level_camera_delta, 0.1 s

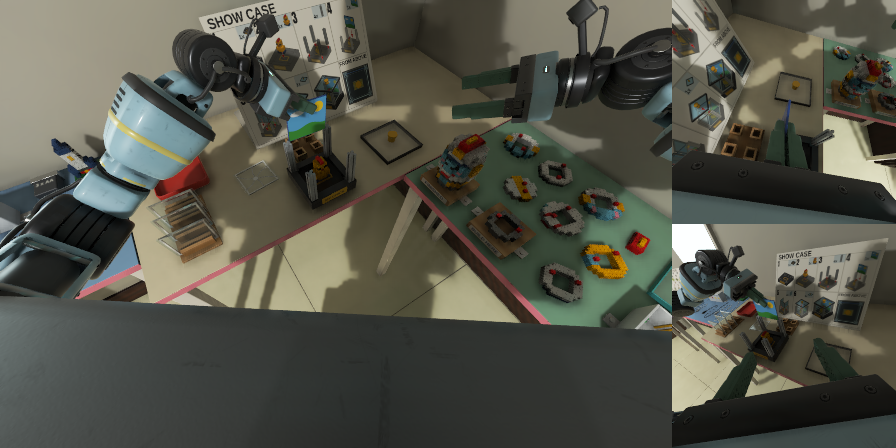R 224 274 413, -83 41 37, 41 0 91, 80. L -57 339 477, 64 65 42, 54 1 -84, 2. Base. Head 3 60. Camera 526, 0 87 50, 100 0 0

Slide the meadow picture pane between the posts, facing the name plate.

R500500500500500500500 L500505501500500500498 B500500500 E501500
